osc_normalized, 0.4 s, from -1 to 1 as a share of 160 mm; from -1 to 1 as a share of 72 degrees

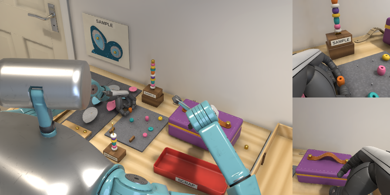R 512 -216 221, 17 47 -87, 94 -34 0, 13, tips 15 27 124, 16 67 126, 6 44 74. L 663 139 7, -1 -58 -82, -100 2 0, 10, tips 17 -29 106, 18 -64 108, 7 -44 75. Base. Camera -341 -551 1026, 68 41 -61, 52 -85 0

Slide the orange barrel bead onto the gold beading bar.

[0.000, 0.000, 0.000, 0.000, 0.000, 0.000, 0.72, 0.000, 0.000, 0.000, 0.000, 0.000, 0.000, 0.000, 0.000, 0.000, 0.001, 0.000, -0.008, 0.000, 0.000, 0.000, 0.94, 0.000, -0.032, 0.000, 0.001, 0.027, -0.001, 0.000, 0.000, 0.000, 0.000, 0.000, 0.000]
